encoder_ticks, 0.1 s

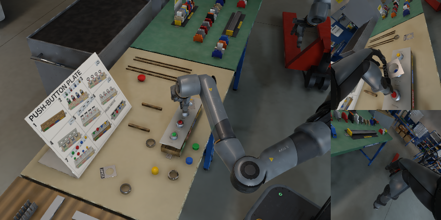R joints 75 120 -72 123 -106 77 -100, 441 -430 153, 0 0 -100, 58 -82 0, 96, tips 17 -13 122, 29 106 123, 6 107 125, -18 107 121. L joints 27 74 -15 112 82 -68 0, 581 305 119, 0 0 -100, -83 56 0, 28, tips 17 -17 108, 27 -77 109, 6 -45 63, -13 -42 57. Torso joints 619. Base. Camera 21 1018 991, 48 -52 -71, -74 -67 0
2902,3415,1232,3443,844,2923,915,96,17,-13,122,29,106,123,6,107,125,-18,107,121,2359,2889,1876,3320,2984,1269,2051,28,17,-17,108,27,-77,109,6,-45,63,-13,-42,57,619,0,0,2048

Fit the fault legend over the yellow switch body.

2902,3416,1232,3444,845,2922,914,96,17,-13,122,29,106,124,6,107,125,-18,107,121,2500,2781,1791,3212,3033,1212,1871,13,19,-24,107,26,-69,107,6,-44,64,-13,-43,56,619,0,0,2048
